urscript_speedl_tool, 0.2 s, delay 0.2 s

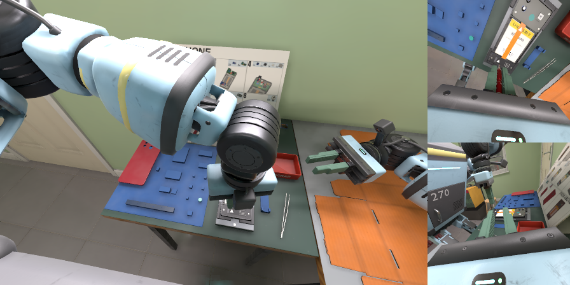R 239 328 220, -98 0 -18, -18 0 98, 20. L 46 361 144, 0 100 0, 100 0 10, 10. Base. Head 9 49. Camera 438, 0 75 66, 100 0 0

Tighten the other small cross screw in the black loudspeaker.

speedl(in_tool([0.000, 0.000, 0.000, 0.00, 0.00, 0.00]), a=5) # right
rq_move(209) # right
speedl(in_tool([-0.018, 0.020, 0.001, -0.01, 0.01, -2.06]), a=5) # left
rq_move(255) # left
set_base([0.000, 0.000, 0.00])
set_head([0.00, 0.00])
